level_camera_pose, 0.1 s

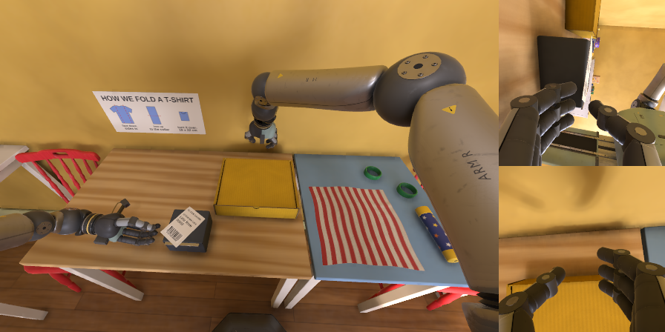R 47 478 602, 1 88 47, 100 1 -4, 40, tips 0 -30 145, 23 27 147, 0 28 146, -23 28 146. L -298 552 259, 99 16 -5, 16 -99 -1, 15, tips 0 17 145, 23 -16 147, 0 -16 147, -23 -16 146. Base. Head 2 46. Camera 632, 0 72 69, 100 0 0
R512619400501588547600501496040t500500500i500500500m500500500r500500500 L425638315599516495516401499015t500500500i500500500m500500500r500500500 B500500500 E500500

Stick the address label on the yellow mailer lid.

R512619400501588547600501496041 L427638315599516495516401499011t500495498i500503499m500503499r500502499
